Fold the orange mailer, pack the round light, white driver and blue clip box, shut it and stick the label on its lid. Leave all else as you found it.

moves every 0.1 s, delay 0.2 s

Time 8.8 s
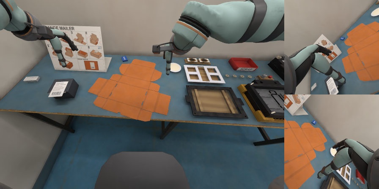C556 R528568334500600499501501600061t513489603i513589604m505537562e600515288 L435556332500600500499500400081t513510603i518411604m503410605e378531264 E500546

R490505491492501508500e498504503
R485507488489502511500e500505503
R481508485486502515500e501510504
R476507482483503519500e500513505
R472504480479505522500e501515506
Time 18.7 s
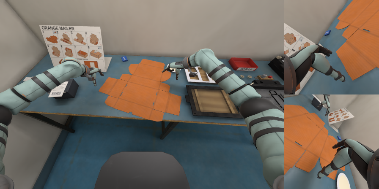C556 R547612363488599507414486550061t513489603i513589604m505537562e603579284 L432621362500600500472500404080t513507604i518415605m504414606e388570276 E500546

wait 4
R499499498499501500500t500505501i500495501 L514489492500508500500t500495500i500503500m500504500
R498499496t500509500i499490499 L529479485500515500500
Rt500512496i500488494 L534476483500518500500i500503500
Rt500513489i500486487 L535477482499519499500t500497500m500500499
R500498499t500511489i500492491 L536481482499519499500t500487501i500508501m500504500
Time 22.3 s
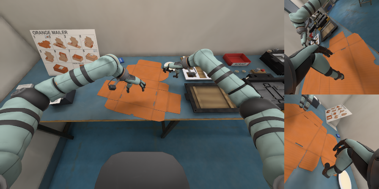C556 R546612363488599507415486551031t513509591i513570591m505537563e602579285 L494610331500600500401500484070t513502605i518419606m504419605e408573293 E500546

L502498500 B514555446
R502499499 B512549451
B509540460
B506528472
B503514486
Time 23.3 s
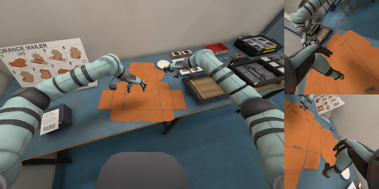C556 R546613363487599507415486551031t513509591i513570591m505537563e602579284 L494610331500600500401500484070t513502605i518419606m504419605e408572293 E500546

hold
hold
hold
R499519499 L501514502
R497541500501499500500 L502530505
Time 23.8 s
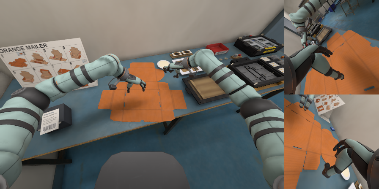C556 R547613363488599507415486551031t513509591i513570591m505537563e603579284 L494610331500600500401500484070t513502605i518419606m504419605e409572292 E500546

R498548500 L502536505
R499544499 L501536504
R500527498 L501536501501499500500
L500534500
L499523499
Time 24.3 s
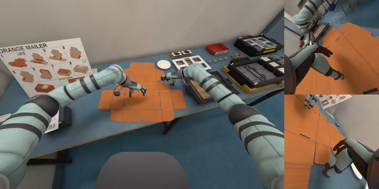C556 R546634363487599507414485550031t513509591i513570591m505537563e597589282 L496629334500600499401500483070t513502605i518419606m504419605e413583289 E500546

R499498499 L500512499
L499509499
R500499500 L499512499t500499500
hold
L498512499t500498500
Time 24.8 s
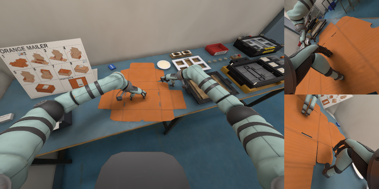C556 R546635364488599507415486550031t513509591i513570591m505537563e597589283 L496635335501600501402501483071t513504604i518420606m504421604e415587289 E500546

Lm500498501
Lt500497500i500499499
Lm500497501
Lt500496501m500497502
R500499501 L498512499
R499499502 Lt500495501m500496503
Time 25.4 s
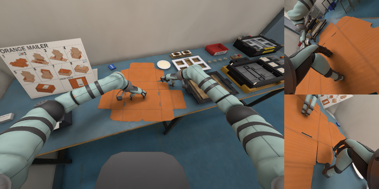C556 R546635364488599507415486550031t513509591i513570591m505537563e596589284 L496635335501600501402501483071t513504604i518419605m504421604e415587290 E500546

R499499502
Lt500494501m499495503
Li500500501
Lm499495502
R500504501 Lt500494501
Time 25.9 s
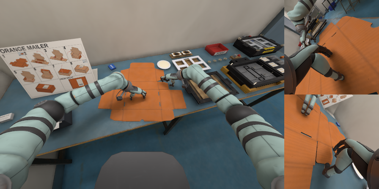C556 R546635364488599507415486550031t513509591i513570591m505537563e596589284 L496635335502600501402502483071t513504604i518419605m504421605e415587289 E500546

R500512501 Li500501500m499494502
R498512501 Lt500493501
R496505501
R495501500500500501500 Lm499494502
R494501500
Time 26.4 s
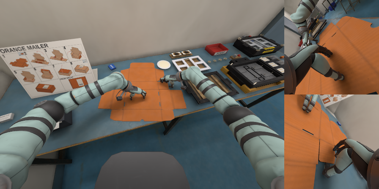C556 R545638365488599507414486550031t513510591i513570591m505537563e594590284 L496635335502600501402502483071t513503604i518420605m504420605e415587290 E500546

R494500501499500502500 Lt500493501m499494501
R495498501499500504500 Lt500492501m499493501
R497495501500500505500t502501500
R497494501500501505500
R497491501500501507500 Lm499492502
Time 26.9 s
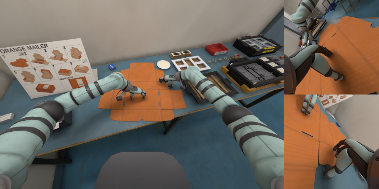C556 R544637365483598507415482550033t511507591i513570591m505537563e594591284 L496635335502600501402502483071t513504604i518420605m504421605e414587289 E500546

R497488500500500510500t503503499 Lt499491501
R496485500500500513500
R495484501500500516500t504504499 Lm498491501
R493483501500500518500 Lt500490501
R491482501500500519500t505505498
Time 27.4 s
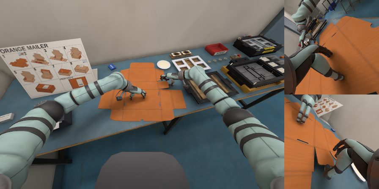C556 R543631365464593507420465550033t511507591i513570591m505537563e594592282 L496635335502600501402502483071t513503604i518420605m503420605e414587289 E500546

R488484501500501518500
R486486501500501516500 Lt500490501m499491501
R484489501500500513500 Lm499491501
R482490501500500509500t502498500 Lt500490501m499491501
R481492501t501497500
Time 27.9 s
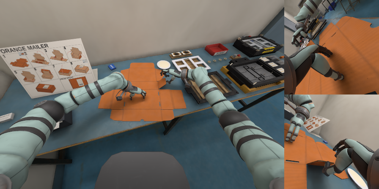C556 R538621365439579507434444550027t515513590i513570591m505537563e591596282 L496635336501600501402501483070t512502604i518420605m503419605e415587290 E500546

R480495501500500497500t500496501
R478499500500500490500
R478503500500500486500t498497500
R477508501500500483500t498498500
R476511501500500482500t498498500
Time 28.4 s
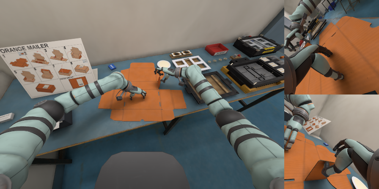C556 R527620365447584507428451550031t515510591i513570591m505537563e589594284 L496635335501600501401501483070t513502604i518420605m504419605e415587290 E500546

R476512501500500483500e492486514 Lt500490502
R477514501500500484500
R480516501500501485500
R483518501500501487500
R486519501500500490500t499501499 Lt500495501m499496501
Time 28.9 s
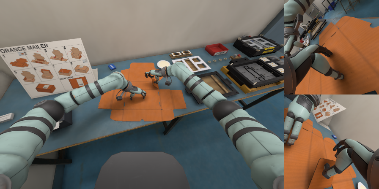C556 R515628365476597507417476550033t513508591i513570591m505537563e584588291 L496635335501600501401501483070t513502605i518420605m504419605e415587290 E500546

R490520500500500493500 Lt500494501i500504501m500501501
R495515501500500496500 Lt500488501i500508501m500505500
R498507501 Lt500483501i500511501m500506501
R503496500
R510482500500500503500t501500500
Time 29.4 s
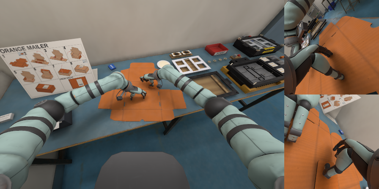C556 R511635365488599507415486550031t512509591i513570591m505537563e577588293 L496635336501600501402501483069t513503605i517421606m504421605e415587290 E500546

R519472501500500506500 Lt500484501i500508501
R527472500500500508500 Lt500486501m500503501
R534477500500500507500 Lt500488500i500506500
R539483500 Lt500490500i500505500m500502500
R538486497499500499500
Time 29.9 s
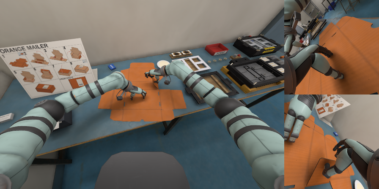C556 R522623365479597508417478550031t513509591i513570591m505537563e589586290 L496635335501600501402501483066t513501605i518422606m504421605e415587290 E500546

R535487490499499494500 Lt500492500i500503500m500501500
R528491478500499493500 Lt500494501i500501501m500500501
R518499464500500496500 Lt500496501i500501500
R511505454 Lt500497501i500500501m500500501
R508507450499500499500 Lt500498501i500499500m500499501
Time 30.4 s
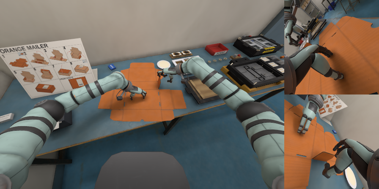C556 R539618355485599508415483550031t513509591i513570591m505537563e606583281 L496635335501600500401501483067t513501605i518422606m504421605e415587290 E500546

R508508448 Lt500499500
R507509448498499499500
R507510450 Lt500498500
R507511452499500499500 Lt500499500
R505519460
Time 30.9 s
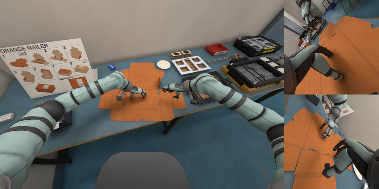C556 R544623327487599508415485550031t513509591i513570591m505537563e621583262 L496635335501600501402501483067t513501605i518422606m504421605e415587290 E500546

R503531474
R501529487
R500514496 Lt500500501i500498499
R499503500
hold
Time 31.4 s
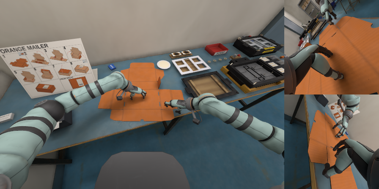C556 R546634314488599507415486550031t513509591i513570591m505537563e624587251 L496635336501600501402501483067t513501605i518422606m504421605e415587290 E500546

Li500499500
Lt500499499
Lt500498500
R498499500 Lt500496500i500502501m500499501
Lt500497500i500502500m500499501
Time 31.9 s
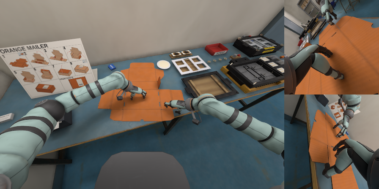C556 R546634314488599507415486550031t513509591i513570591m505537563e624587251 L496635336500600501402500483068t513502605i518420605m504422604e415587290 E500546

Lt500498500i500501500
Lm500498501
hold
R499501501 Lt500499500
R498508501
R498514500
R497510500 Li500501500
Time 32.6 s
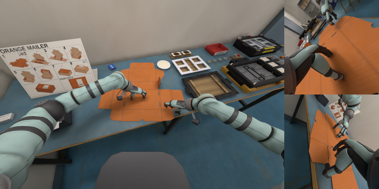C556 R545635314488599507415486550031t513509591i513570591m505537563e623588251 L496635336500600501402500483068t513502604i518420605m504422604e415587290 E500546

R494503500
R492502501500500501500
R492501501500500502500
R494499501500500503500
R496497501500500505500
